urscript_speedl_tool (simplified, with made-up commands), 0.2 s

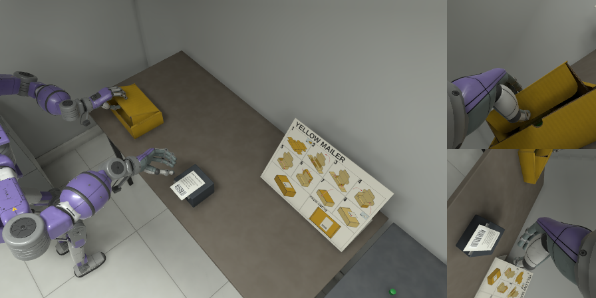R -186 1021 656, 89 46 -4, -7 23 97, 26, tips 14 26 124, 21 67 126, 4 67 125, -13 68 121. L -458 1115 1066, 51 75 42, -58 66 -47, 39, tips 15 -22 124, 21 -75 125, 4 -75 125, -13 -74 121. Base. Camera 2026, 0 81 59, 100 0 0

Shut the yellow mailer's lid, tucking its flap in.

right: speedl(in_tool([0.037, -0.041, 0.012, 0.04, -0.33, -0.53]), a=5)
right: rq_move(185)
right: set_thumb([0.000, 0.000, 0.000])
right: set_index([0.000, 0.000, 0.000])
right: set_middle([0.000, 0.000, 0.000])
right: set_ring([0.000, 0.000, 0.000])
left: speedl(in_tool([-0.011, 0.046, -0.010, -0.59, 0.01, 0.02]), a=5)
left: rq_move(156)
left: set_thumb([0.000, 0.012, -0.004])
left: set_index([0.000, -0.013, -0.004])
left: set_middle([0.000, -0.006, -0.004])
left: set_ring([0.000, -0.012, 0.003])
set_base([0.000, 0.000, 0.00])
